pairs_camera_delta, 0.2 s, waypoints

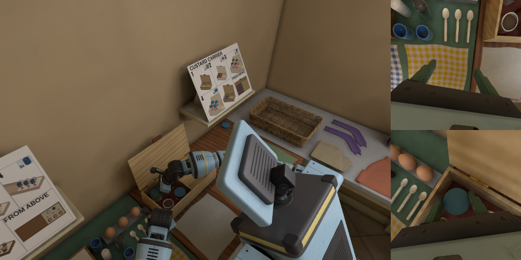R -204 323 1266, -54 65 53, -5 -65 75, 59. L -146 440 1012, -14 63 76, 79 -40 47, 91. Base. Camera 1141, 0 -76 -65

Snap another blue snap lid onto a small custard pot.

R: position x=-1 y=+5 z=+5 rotation rx=-0.3 ry=+0.0 rz=+0.0 grip=-10 | L: position x=-1 y=+0 z=+0 | base forward=+0 left=+0 turn_left=+0.0
